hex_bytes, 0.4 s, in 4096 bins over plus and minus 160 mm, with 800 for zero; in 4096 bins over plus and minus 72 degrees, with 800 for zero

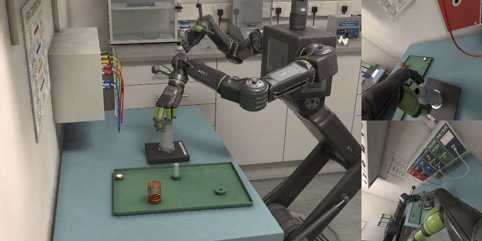R 72 374 1923, 30 6 -95, -92 28 -28, 96, tips 15 -12 123, 21 106 124, 4 106 125, -13 107 122, -28 104 102. L -56 601 1537, -1 100 -1, 46 1 89, 56, tips 15 -11 125, 24 -82 125, 6 -83 126, -10 -40 66, -21 -39 59. Base. Camera 1519, 0 36 93, 100 0 0

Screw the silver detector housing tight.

8017FD8068008008000008008008008008008008008008008008008008008008007F78007FE8018047FA70A8027E28007FF821803800824800800800800800800800800800800
